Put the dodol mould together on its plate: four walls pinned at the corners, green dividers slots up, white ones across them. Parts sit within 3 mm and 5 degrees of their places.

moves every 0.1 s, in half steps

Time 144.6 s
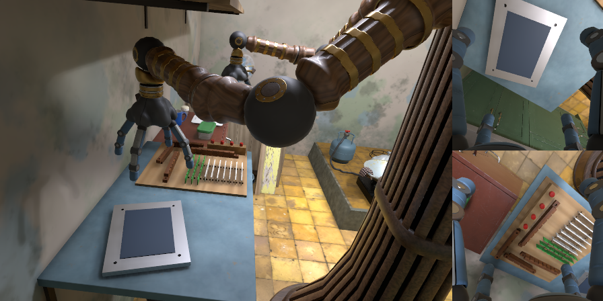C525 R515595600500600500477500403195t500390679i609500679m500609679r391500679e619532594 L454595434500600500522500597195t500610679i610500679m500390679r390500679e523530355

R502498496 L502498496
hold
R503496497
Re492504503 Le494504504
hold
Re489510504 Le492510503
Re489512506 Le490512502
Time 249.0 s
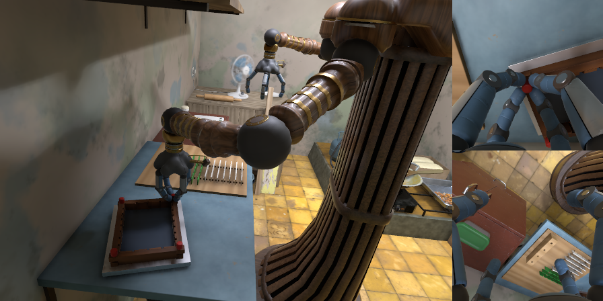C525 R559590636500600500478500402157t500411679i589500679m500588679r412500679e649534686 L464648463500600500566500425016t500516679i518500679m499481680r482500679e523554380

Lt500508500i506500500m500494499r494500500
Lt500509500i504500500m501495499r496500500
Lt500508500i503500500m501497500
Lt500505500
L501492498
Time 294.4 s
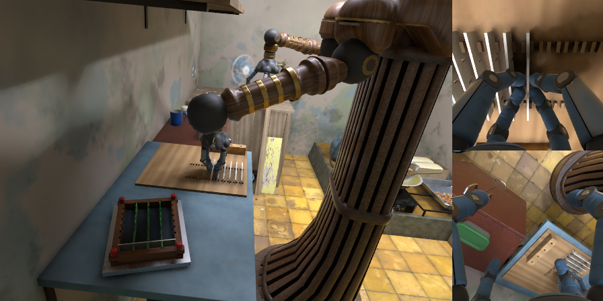C525 R559590637500600500478500402157t500411679i589500679m500588679r412500679e649534686 L497654531500600500425500434016t500518679i518500679m500482679r482500679e492558430

Li495500500m500505500
Lt500494500i494500500m500506500r505500500
L503500499t500500499i500500499m500501499r505500500
Lt500497498i496500498m500504498r502500499
Lt500494496i492501495m499508495r506500496
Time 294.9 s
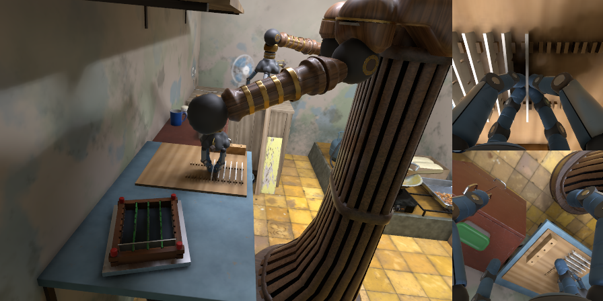C525 R559590637500600500478500402157t500411679i589500679m500588679r412500679e649534686 L497654531500600500425500434009t500514679i515499679m501485680r486501679e492559430

Lt500491495i487501493m499512493r509499494
L501496498t500490495i486501492m499513492r511499493
L501480498i487501493m499513493
L500460496e493478495
L496442483500494500500e494468482
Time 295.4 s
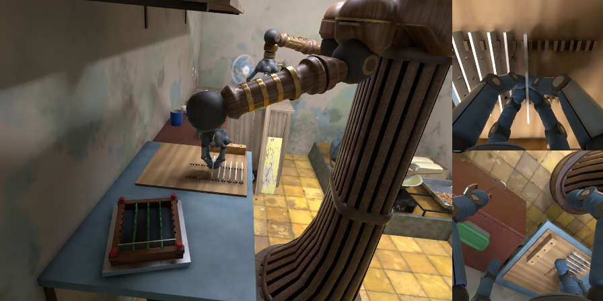C525 R559590637500600500478500402157t500411679i589500679m500588679r412500679e649534686 L497649531500600500425500434006t500512679i513499679m501487679r487500678e492556429

L490432467500484500500e499460462
L477446431500470500500
L464466402500456500500
L460484385500448500500i487503493
L459496382500446500500
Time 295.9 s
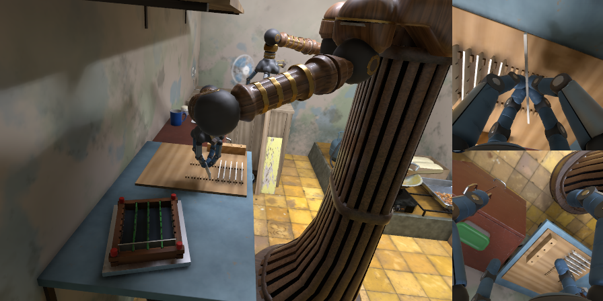C525 R559590636500600500478500402157t500411679i589500679m500588679r412500679e649534686 L488638508500600500454500411006t500512679i513499679m501487679r487500678e499550409

L459500382500446500500e559496408
L458500384498448499500e558490414
L458500384498448499500e562496422
L458500384500446500500e565500430
L458498384500446500500e563498438
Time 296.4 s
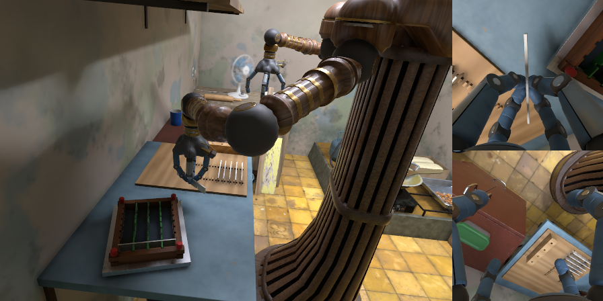C525 R559590637500600500478500402157t500411679i589500679m500588679r412500679e649534686 L476638476500600501504501400006t500512679i513499679m501487679r487501678e517550384

L458498384498448499500e560500445
L457500386497448501500e555500454
L457500386499448502500e552498459
L458498384500448500500e550498465
L458498384500446500500e545502471
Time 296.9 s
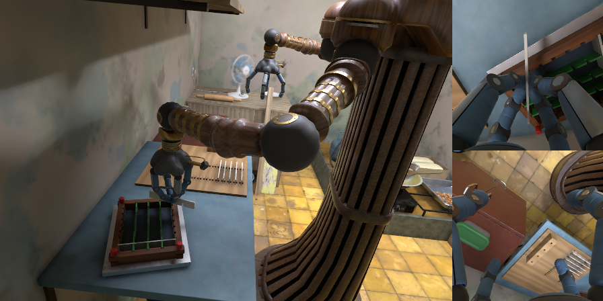C525 R559590636500600500478500402157t500411679i589500679m500588679r412500679e649534686 L464638445501600501552500415006t500512679i513499679m501487679r487501678e533549371

L460498385497446501500i488504493r510498494e538502477
L461500388497448501500e532502481
L463506397499454502500e523504488
L468512412499460502500
L479520443497472501500
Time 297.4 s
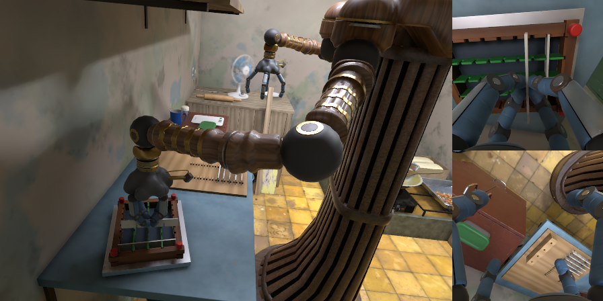C525 R559590636500600500478500402157t500411679i589500679m500588679r412500679e649534686 L454641417500600501584500445006t500512679i513499679m501487679r487500678e542551366

L492524473497486501500
L499516493
L501502498
L502498501500500500500
L502498501500500500500
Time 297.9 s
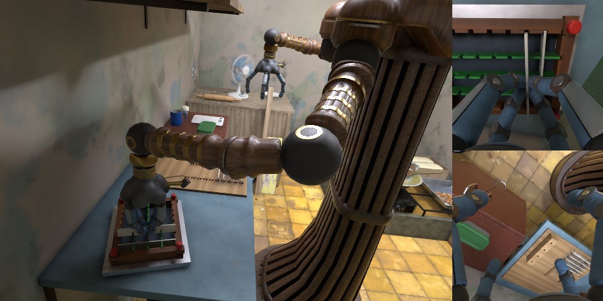C525 R559590636500600500478500402157t500411679i589500679m500588679r412500679e649534686 L453644415500600500586500448006t500512679i513499679m501487679r487500678e543553366

hold
L504502502500504500500
L504508500503506499500
L504510500i487505493m499512494r510497494
L502508501
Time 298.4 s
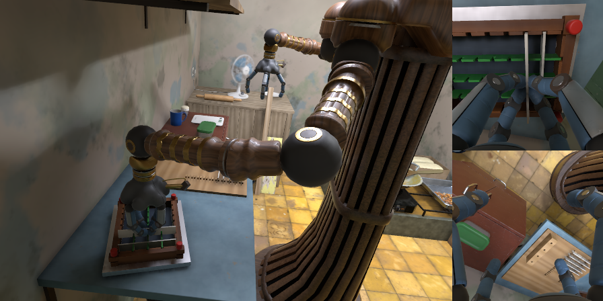C525 R559590636500600500478500402157t500411679i589500679m500588679r412500679e649534686 L453645415501600501584500446006t500512679i513499679m501487679r487500678e543554366

L502508501
L502510501
L503510499
L503508499
L503506499
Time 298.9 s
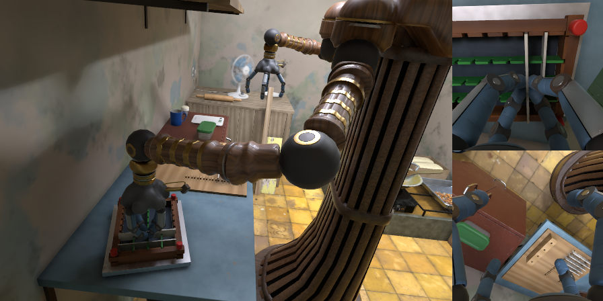C525 R559590636500600500478500402157t500411679i589500679m500588679r412500679e649534686 L453648415501600501584500446006t500512679i513499679m501487679r487500678e543555367

L502506501
hold
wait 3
Lt501493496i490504494m499509495r507498496
Lt500498499i497501499m500503499r502499499
Lt500501500i501500500m500499500r499500500
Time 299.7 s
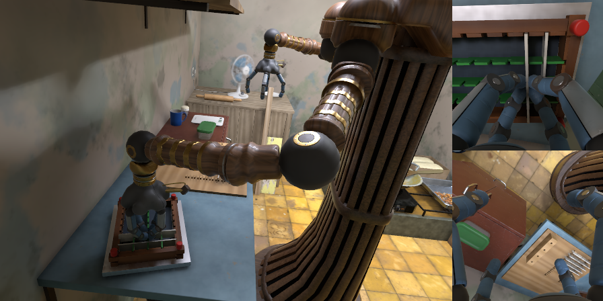C525 R559590636500600500478500402157t500411679i589500679m500588679r412500679e649534686 L453649415501600501584500446006t500513679i513499679m501487679r487501678e543556367

Lt500501500i501500500r499500500
Lt500502500i502500500m500498500r498499500
Lt500502500i502501500m500497500r498499500
Lt500506500i506501500m499494500r494499500
Lt500506499i505501499m499493499r493499500
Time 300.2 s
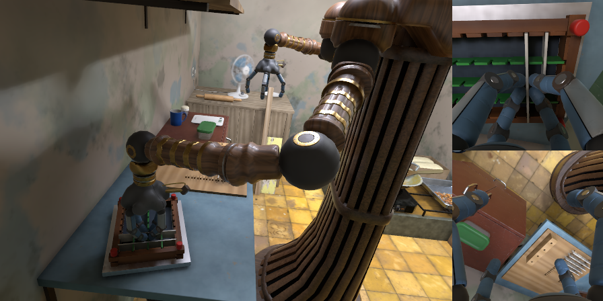C525 R559590636500600500478500402157t500411679i589500679m500588679r412500679e649534686 L453649415501600501584500446012t500516679i516499679m501484679r484501678e543556367

Lm499495500r495500501
Lt500501500m500498500r499500501
L503494499
L503476499r501500500
L506456507500504500500t500498500i498500500m500503500r502500500e496476494
